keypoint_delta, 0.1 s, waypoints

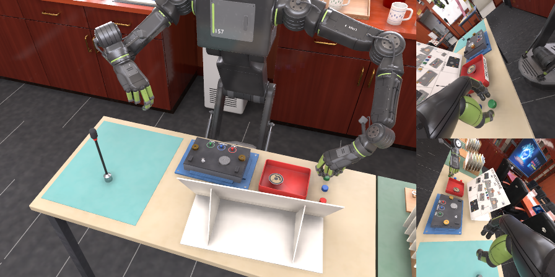R -224 704 903, 0 100 0, 66 0 -75, 31, tips 15 24 124, 24 70 125, 6 70 125, -10 40 66, -21 40 59. L 399 954 810, 0 100 0, 100 0 -7, 29, tips 15 -25 124, 24 -69 125, 7 -69 125, -10 -40 66, -21 -40 59. Base. Camera 1789, -1 69 72, 100 2 0

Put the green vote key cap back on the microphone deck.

R500500499500500501499500500t500500500i500499500m500499500l499500499 L500501500496499501505499497t500500500i500500500r500499500l500500500 B500500500
